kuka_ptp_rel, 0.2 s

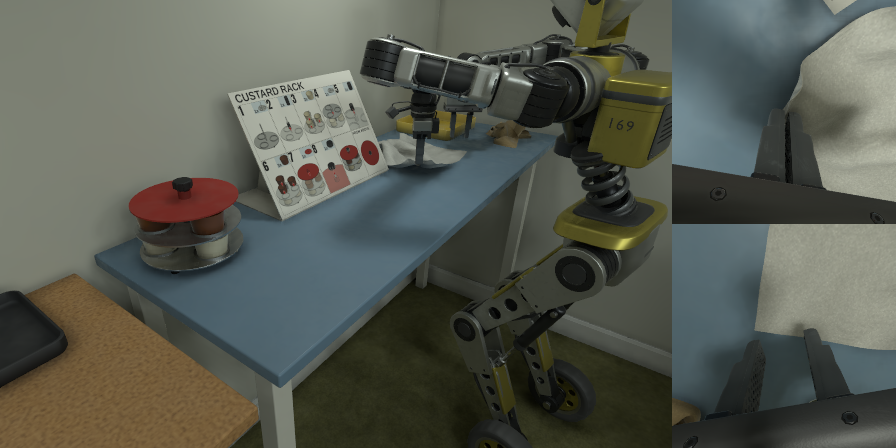R joints 93 37 -96 103 -89 85 -69, 435 -134 60, 0 0 -100, 71 70 0, 34. L joints 104 36 -112 113 -84 73 -66, 390 119 47, -1 0 -100, 65 -76 0, 2. Torso joints 347. Base. Camera -344 1077 463, 66 -59 -46, -66 -75 0

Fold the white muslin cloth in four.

R: PTP_REL {A1 -0.38, A2 0.41, A3 -0.01, A4 0.96, A5 -0.43, A6 -0.17, A7 -7.00}
L: GRIP(0.0)
